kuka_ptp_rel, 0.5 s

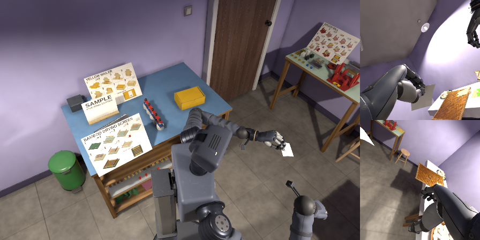R joints 63 44 -33 122 59 -108 42, 495 -202 1287, 1 0 -100, 98 18 1, 80, tips 15 -1 125, 21 95 126, 4 94 125, -13 95 122, -28 95 107. L joints 25 62 -34 126 -21 -14 85, 545 157 1275, 73 -50 -47, -39 27 -88, 0, tips 15 -40 123, 21 -51 125, 5 -52 124, -12 -49 121, -28 -49 109. Torso joints 870. Base. Camera -125 -564 2397, 11 67 -74, 99 -16 0

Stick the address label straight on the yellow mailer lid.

R: PTP_REL {A1 0.05, A2 -0.02, A3 0.05, A4 0.27, A5 0.07, A6 -0.16, A7 0.23}
R: GRIP(80.0)
L: PTP_REL {A1 -0.36, A2 0.18, A3 0.33, A4 0.32, A5 -0.10, A6 -0.07, A7 0.09}
L: GRIP(0.3)
SET_base({forward 52.0, left 3.4, turn_left 7.55})
